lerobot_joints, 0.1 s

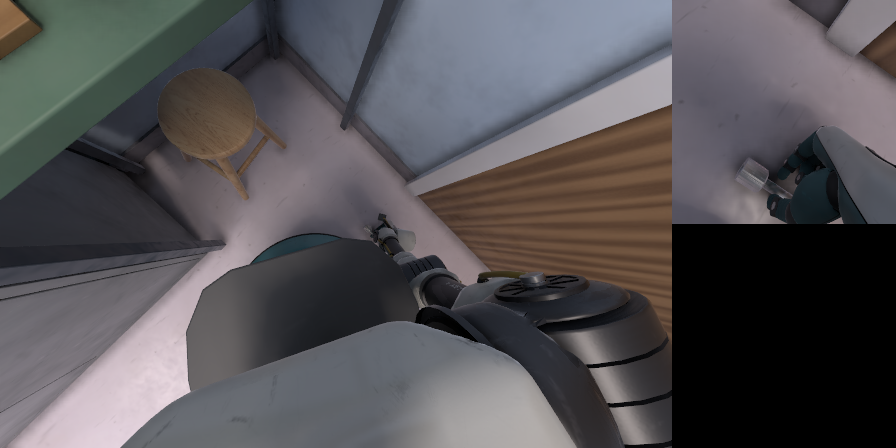R joints 20 11 30 27 -13 41, 206 -330 21, -13 48 -87, 44 -76 -48, 9, tips 15 29 124, 15 63 126, 6 43 75, -10 40 67, -21 39 60. Torso joints 17. Base. Camera 273 -23 1003, 1 -16 -99, -26 -95 15
{"j1.pos": 20.1, "j2.pos": 10.6, "j3.pos": 30.2, "j4.pos": 27.0, "j5.pos": -12.7, "j6.pos": 40.6, "grip.pos": 9, "thumb_x.pos": 14.9, "thumb_y.pos": 29.5, "thumb_z.pos": 124.5, "index_x.pos": 15.1, "index_y.pos": 63.1, "index_z.pos": 125.5, "middle_x.pos": 6.3, "middle_y.pos": 43.4, "middle_z.pos": 74.6, "ring_x.pos": -9.7, "ring_y.pos": 40.2, "ring_z.pos": 66.6, "little_x.pos": -21.4, "little_y.pos": 38.9, "little_z.pos": 59.9, "t1.pos": 16.6, "forward.pos": 0.0, "left.pos": 0.0, "turn_left.pos": 0.0}

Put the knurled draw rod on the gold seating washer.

{"j1.pos": 20.7, "j2.pos": 10.4, "j3.pos": 29.1, "j4.pos": 27.4, "j5.pos": -12.1, "j6.pos": 40.0, "grip.pos": 1, "thumb_x.pos": 14.9, "thumb_y.pos": 34.4, "thumb_z.pos": 124.5, "index_x.pos": 16.1, "index_y.pos": 57.6, "index_z.pos": 125.5, "middle_x.pos": 6.4, "middle_y.pos": 43.5, "middle_z.pos": 75.1, "ring_x.pos": -9.8, "ring_y.pos": 40.4, "ring_z.pos": 66.9, "little_x.pos": -21.3, "little_y.pos": 38.9, "little_z.pos": 60.3, "t1.pos": 16.6, "forward.pos": 0.0, "left.pos": -0.1, "turn_left.pos": 0.0}
